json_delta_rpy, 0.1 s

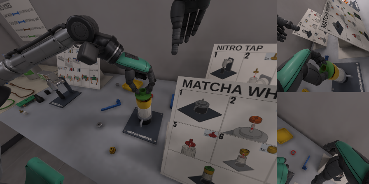R 513 45 1131, 0 0 -100, 100 0 0, 96, tips 15 -12 123, 21 106 124, 4 106 125, -13 107 122, -28 104 102. L 423 132 1004, 4 -3 -100, -51 86 -5, 18, tips 15 -32 123, 23 -65 125, 6 -64 124, -10 -43 56, -22 -42 51. Base. Head 22 27. Camera 190 35 1207, 70 33 -64, 36 -93 -9

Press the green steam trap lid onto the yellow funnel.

{"left": {"position": {"x": 0.1, "y": 0.2, "z": -2.7}, "grip": 0.03}}
